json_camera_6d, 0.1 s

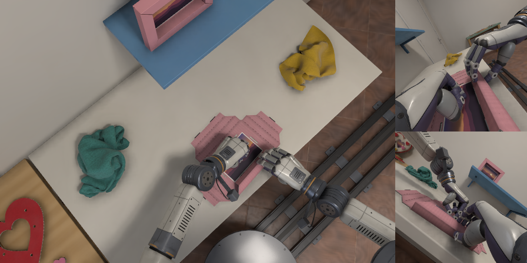R 208 104 1004, -51 -20 84, -61 -61 -51, 21, tips 15 29 124, 21 65 126, 4 64 125, -13 64 122, -28 66 109. L 152 74 1035, 41 12 91, -57 80 15, 0, tips 21 -44 80, 18 -44 123, 6 -44 74, -10 -40 66, -23 -39 60. Base. Camera 1816, 0 -24 -97
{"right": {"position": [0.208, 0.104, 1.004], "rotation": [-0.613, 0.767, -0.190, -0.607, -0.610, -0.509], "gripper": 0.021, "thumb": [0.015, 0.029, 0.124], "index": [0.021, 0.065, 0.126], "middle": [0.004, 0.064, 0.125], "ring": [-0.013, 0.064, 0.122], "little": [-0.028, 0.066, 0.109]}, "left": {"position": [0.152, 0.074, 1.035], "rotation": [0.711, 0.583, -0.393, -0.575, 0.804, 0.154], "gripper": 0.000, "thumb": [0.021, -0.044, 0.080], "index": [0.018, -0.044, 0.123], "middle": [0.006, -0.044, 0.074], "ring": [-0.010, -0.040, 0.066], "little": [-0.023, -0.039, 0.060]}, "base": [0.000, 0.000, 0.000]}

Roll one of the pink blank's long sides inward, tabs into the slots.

{"right": {"position": [0.208, 0.105, 1.018], "rotation": [-0.612, 0.767, -0.193, -0.641, -0.624, -0.446], "gripper": 0.006, "thumb": [0.013, 0.039, 0.122], "index": [0.020, 0.051, 0.121], "middle": [0.005, 0.052, 0.120], "ring": [-0.013, 0.064, 0.122], "little": [-0.028, 0.066, 0.109]}, "left": {"position": [0.150, 0.080, 1.048], "rotation": [0.711, 0.579, -0.398, -0.580, 0.804, 0.134], "gripper": 0.000, "thumb": [0.021, -0.044, 0.080], "index": [0.020, -0.035, 0.119], "middle": [0.006, -0.044, 0.074], "ring": [-0.010, -0.040, 0.066], "little": [-0.022, -0.039, 0.061]}, "base": [0.000, 0.000, 0.000]}
